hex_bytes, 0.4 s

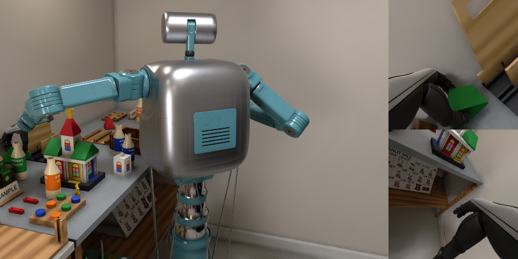R 204 664 1819, 4 100 -8, -49 9 87, 96, tips 15 -12 123, 21 106 124, 4 106 125. L -696 591 1449, -12 99 4, 94 12 -31, 53, tips 16 -10 124, 21 -78 125, 4 -78 125. Base. Camera 664, 1 31 95, 100 -4 0

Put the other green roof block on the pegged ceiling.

80080080080080080000080080080080080080080080080082777A3A77F283291D990800800800800800800800800800800800800
